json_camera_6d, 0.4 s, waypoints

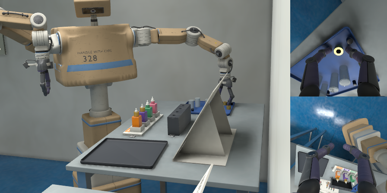R -441 -22 1535, 5 98 22, -4 -21 98, 23, tips 0 -20 146, 0 20 146. L 468 34 2008, 5 97 23, 58 16 -80, 35, tips 0 26 146, 0 -26 147. Base. Camera 1357, -5 -98 -21
{"right": {"position": [-0.441, -0.022, 1.535], "rotation": [-0.998, 0.056, -0.024, -0.035, -0.214, 0.976], "gripper": 0.023, "thumb": [0.000, -0.020, 0.146], "index": [0.000, 0.020, 0.146]}, "left": {"position": [0.468, 0.034, 2.008], "rotation": [0.812, -0.170, 0.558, 0.581, 0.155, -0.799], "gripper": 0.035, "thumb": [0.000, 0.026, 0.146], "index": [0.000, -0.026, 0.147]}, "base": [0.000, 0.000, 0.000]}

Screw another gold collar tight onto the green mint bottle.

{"right": {"position": [-0.441, -0.022, 1.535], "rotation": [-0.998, 0.056, -0.024, -0.035, -0.214, 0.976], "gripper": 0.023, "thumb": [0.000, -0.020, 0.146], "index": [0.000, 0.020, 0.146]}, "left": {"position": [0.467, 0.034, 2.006], "rotation": [0.812, -0.170, 0.558, 0.581, 0.152, -0.800], "gripper": 0.035, "thumb": [0.000, 0.027, 0.146], "index": [0.000, -0.025, 0.146]}, "base": [0.000, 0.000, 0.000]}
